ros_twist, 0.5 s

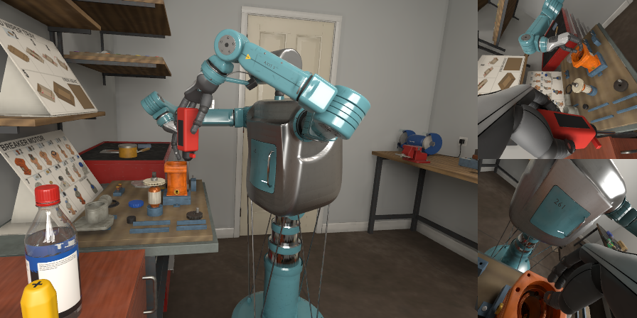R 435 -76 190, 0 1 -100, -86 51 0, 14, tips 15 33 124, 24 61 125, 6 61 125. L 505 259 330, 33 9 -94, -26 97 0, 36, tips 15 -20 124, 21 -71 125, 4 -72 126. Base. Camera 693 963 392, -42 -89 -19, -91 42 3

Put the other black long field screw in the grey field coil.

right_twist: {linear: {x: -0.008, y: -0.029, z: 0.014}, angular: {x: 0.00, y: 0.00, z: -0.19}}
right_gripper: {position: 0.014}
right_thumb: {thumb_x: 0.000, thumb_y: 0.000, thumb_z: 0.000}
right_index: {index_x: 0.000, index_y: 0.000, index_z: 0.000}
right_middle: {middle_x: 0.000, middle_y: 0.000, middle_z: 0.000}
left_twist: {linear: {x: 0.000, y: 0.000, z: 0.000}, angular: {x: 0.00, y: 0.00, z: 0.00}}
left_gripper: {position: 0.022}
left_thumb: {thumb_x: 0.000, thumb_y: 0.000, thumb_z: 0.000}
left_index: {index_x: 0.000, index_y: 0.000, index_z: 0.000}
left_middle: {middle_x: 0.000, middle_y: 0.000, middle_z: 0.000}
cmd_vel: {linear: {x: 0.000, y: 0.000}, angular: {z: 0.000}}
